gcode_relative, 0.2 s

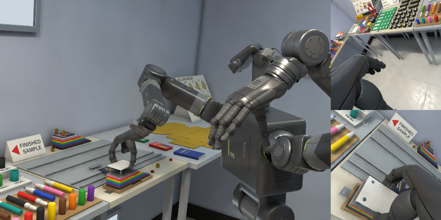R 461 -144 87, 2 2 -100, 67 -74 0, 53, tips 14 12 124, 24 80 125, 6 80 125, -10 43 56, -22 42 51. L 381 495 354, 0 0 -100, -100 0 0, 96, tips 15 12 123, 21 -106 124, 4 -106 125, -13 -107 122, -28 -104 102. Base. Camera 788 1195 556, -32 -93 -19, -95 31 10

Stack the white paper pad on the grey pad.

T1 G91 G1 X0.1 Y0.0 Z-7.4 A0.0 B0.0 C0.0 S38.5
